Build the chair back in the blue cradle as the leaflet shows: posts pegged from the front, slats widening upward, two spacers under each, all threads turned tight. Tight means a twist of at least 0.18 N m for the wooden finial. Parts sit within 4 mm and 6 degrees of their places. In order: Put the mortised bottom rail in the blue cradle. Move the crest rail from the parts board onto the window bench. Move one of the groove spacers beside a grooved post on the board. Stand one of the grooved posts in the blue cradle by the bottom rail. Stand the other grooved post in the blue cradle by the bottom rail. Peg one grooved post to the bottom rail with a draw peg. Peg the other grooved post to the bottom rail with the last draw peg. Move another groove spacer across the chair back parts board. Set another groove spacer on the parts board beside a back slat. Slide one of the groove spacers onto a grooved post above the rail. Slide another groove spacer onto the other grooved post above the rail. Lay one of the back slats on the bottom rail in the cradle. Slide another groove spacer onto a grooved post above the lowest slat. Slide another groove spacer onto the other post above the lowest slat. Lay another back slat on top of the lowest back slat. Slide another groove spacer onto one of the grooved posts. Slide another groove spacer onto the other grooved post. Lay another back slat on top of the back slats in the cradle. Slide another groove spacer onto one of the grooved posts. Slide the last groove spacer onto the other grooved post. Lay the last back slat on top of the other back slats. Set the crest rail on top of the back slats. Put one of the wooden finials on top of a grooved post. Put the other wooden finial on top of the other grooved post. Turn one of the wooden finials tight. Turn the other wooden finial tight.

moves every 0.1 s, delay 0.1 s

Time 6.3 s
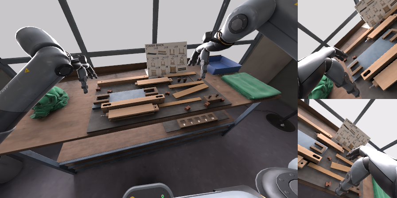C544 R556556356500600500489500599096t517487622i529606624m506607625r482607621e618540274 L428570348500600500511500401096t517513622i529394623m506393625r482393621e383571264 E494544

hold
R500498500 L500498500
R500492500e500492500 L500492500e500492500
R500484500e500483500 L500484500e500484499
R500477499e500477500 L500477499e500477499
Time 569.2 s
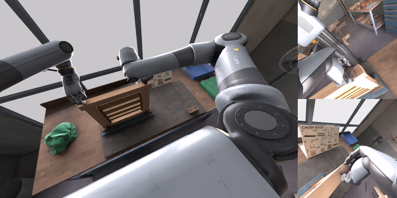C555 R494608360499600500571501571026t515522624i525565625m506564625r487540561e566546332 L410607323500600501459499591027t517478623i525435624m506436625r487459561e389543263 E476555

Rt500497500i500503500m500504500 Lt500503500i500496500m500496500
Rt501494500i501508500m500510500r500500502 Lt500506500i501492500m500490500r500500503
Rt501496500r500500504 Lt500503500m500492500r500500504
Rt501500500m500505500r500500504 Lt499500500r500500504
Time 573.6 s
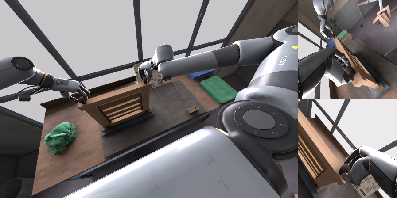C555 R494608360499600499430500571021t514525623i525565624m506560624r487541557e595535314 L411607324500600502404500472026t519477624i525434625m506436625r487459558e376537233 E476555

Rt508531488r500502499 L500500499499548501500
L500500500500550501500
L499500500500550500500e518508538
L499500499499551501500t500495499
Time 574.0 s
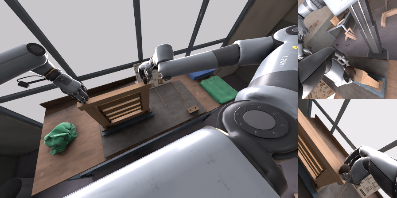C555 R494608360499600499430500571021t515526623i525565624m506560624r486543556e595535314 L411607323500600502408499540026t517478624i525435624m506436625r487459559e381541248 E476555

L499500499500548501500t500495499e519501530
L500501499500543501500t500494498
L499500499500531501500t500494499
L499500499499515501500t499494499m500501499r500501507
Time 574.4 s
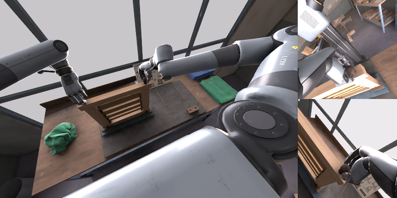C555 R494608360499600499429500571021t516526623i525566624m506560624r486543556e594535314 L411607323501600502453499588026t518477623i525434625m506437624r487459559e388543260 E476555

Lt500491499i500504499m500503499r500500505
Lt500487498i499506499m500505499r500499501
Lt500489498m500504499r500500497
Lt500492499i500505499m500502499r500500497
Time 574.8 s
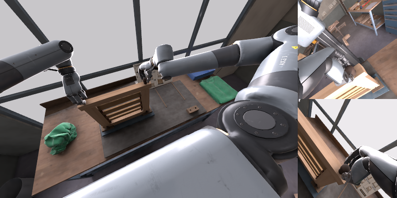C555 R494608360499600499429500571021t516526623i525565624m506560624r486543556e594535314 L411607323501600501459499591024t517476624i525434625m506438624r487459563e389543262 E476555

Rt506523493i499487496m500491496 Lt500495499i500503499m500501499
Rt502508498i500495499m500497499 Lt500498500i500501500m500501500r500499501
Rt500499500i500501500m500501500 Lt501500500i500499500m500499500
Rt500499500 Lt500501500i500498500m500499500
Rt500499500i500502500m500502500 Lt500501500i500498500m500498500r500500501
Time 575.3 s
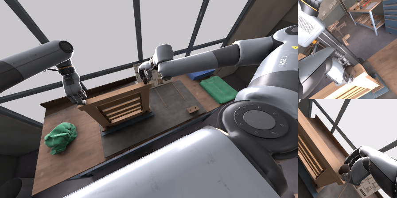C555 R494608360499600499429500571024t515523623i525567625m506561624r486543556e594535314 L411607323501600501459499591027t517478624i525433625m506437624r487459562e389543262 E476555

Rt500499500i500502500m500502500 Lt500502500i500497500m500497500
Rt501496500i501506500m500508500r500499502 Lt500505500i501494500m500492500
Rt501495500i501506500m500513500r500498505 Lt500506500m500491500r500501502
Rt502496500m500512500r500497506 Lt500503500r500501503
Rt501499500m500506500r500498507 Lt500499500
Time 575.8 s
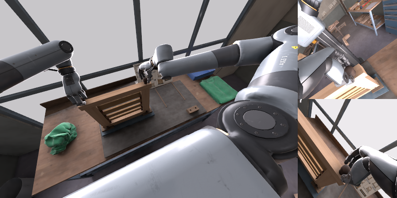C555 R494608360499600499429500571034t516519623i526572625m506569624r487542558e595535315 L411607323501600501459499591037t517482624i526427625m506430624r487459563e389543262 E476555

R501500500500498500500t500501500m500500501r500499505 L500500500500499500500t500497500r500500502
R500500500500490500500r500500504 L500500500500491500500
R500500500500480500500 L500500500501481500500r500500501
R500500499500475500500 L500500500501467500500e489497485
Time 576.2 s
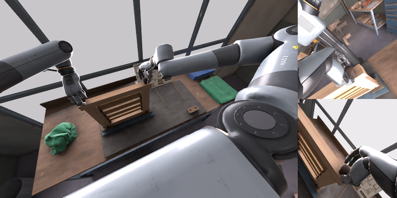C555 R494608360499600499425500566039t517519623i526574625m506574625r487540565e595535314 L411607323500600501454499589039t517481624i526426625m506426624r487460566e389543262 E476555

R499499499500476500500 L500500500500455500500
R499499499500485500500 L500499500500450499500
L500499499500449499500e481492464
L500499499500449499500
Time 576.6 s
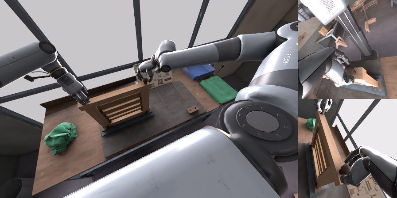C555 R494608359499600499408500540038t516519623i526574625m506574625r487540566e594533314 L411607323499600501412499548038t517481624i526426625m506426624r487460567e383543252 E476555

L500499500501449499500
L501499500501449499500e488486458
L500499500501450499500
L500499500501454499500
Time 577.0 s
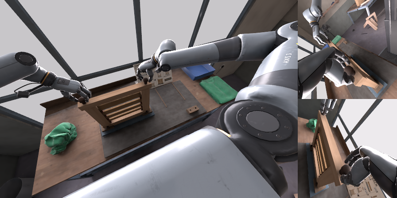C555 R494608359499600499408500540038t516519623i526574625m506574625r487540566e594532315 L411607324499600501403499475038t517481624i526426625m506426624r487460567e377538236 E476555

L500499500501462499500
L501499501501478499500e500490486
L501500501501492500500
hold
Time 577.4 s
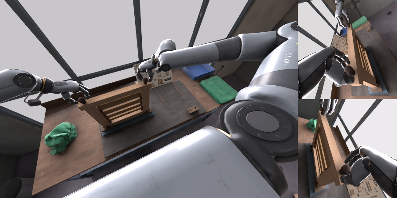C555 R494608360499600499408500540038t516519623i526574625m506574625r487540566e594532315 L410607324500600501430501429038t517481624i526426625m506426624r487460567e375532225 E476555

L500500500500500500500
Rt500502501i500497500m500497500 Lt500496500i500504500m500503500
Rt500504501i500495500m500494500 L500500499t500494500i499506500m500505500
Rt500504500 Lt500494500i499506500
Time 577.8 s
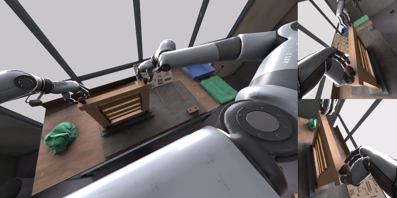C555 R494608359499600499408500540038t516519623i526573625m506573625r487540566e594532314 L410607324500600501431500428037t517480624i526427625m506427624r487460567e376532224 E476555

Rt500506500i500495500m500494500 L500500500t500499500i499506500m500505500
R500500501t500505500i500495500m500494500 Li499506499m500505500
R500500501t501500500i500495500m500494500 Li500502499m500505500
Rt500501500i500499500m500499500 Lm500505500
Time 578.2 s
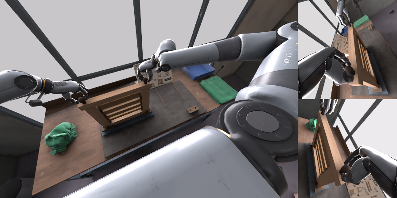C555 R494608360499600499408500540026t516524624i525567625m506566625r487540566e594532315 L410607324500600501431501428028t517478624i525433625m506433625r487460567e376532225 E476555

Rt501514496i500495498m500495497r500500499 Lt501491498i500504499m500502499
Rt502528492i499489497m500490495r500500497 Lt502478495i499510498m500506497r500500497
Rt503535487i499484495m500485493 Lt502473492i499513497m500509495
Rr500500497 Lm500510496r500500497
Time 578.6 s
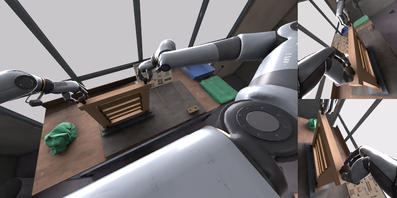C555 R494608360499600499408500540023t517526623i525566625m506564624r487540564e594533315 L410607324500600501431500428025t516476624i525435625m506435624r487460565e376532225 E476555

Rt504533487i499483494m500484493r500500497 Li499513496m500511496r500500497
Lr500500497
Rr500500497 Lr500500497
Lr500500497
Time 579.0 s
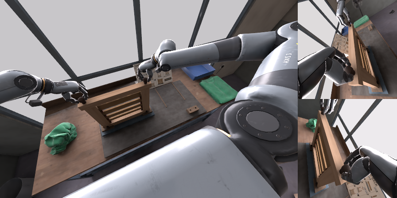C555 R494608360499600499408500540022t516526623i525566625m506564624r487540561e594533314 L410607324500600501431501428024t516475624i525435625m506435624r487460561e376532225 E476555

Rr500501497
R500500500500501500500 L500500500500502500500t504475492r500499497
R500500500500510500500 L500500500500510500500
R500500500500520499500r500501498 L501500500500520501500
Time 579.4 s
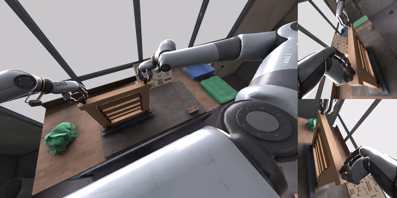C555 R494608360499600499409500542022t516526623i525566625m506564624r487541558e594533315 L410607324500600501429501430024t516475624i525435625m506435624r487459558e375532225 E476555

R500500500500525500500 L501500500500525500500t502476493r500499499
R500499501501524500500 L501500500500524500500t501474492i499514496m500511495
R500499501501515500500 L501500500500516500500t500471490i499516495m500513494r500498499
R500499501500506501500 Lt501468488i499517494m500514493
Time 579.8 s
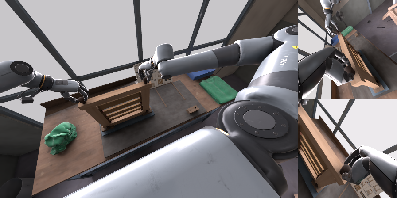C555 R494608360500600500428500569022t514526623i525565624m506565625r487542556e595535314 L411607324500600502410500457022t519475624i525436625m506436624r487458557e376536230 E476555

Lt501467487i499518494m500515493
Rt509533488r500501500
hold
hold
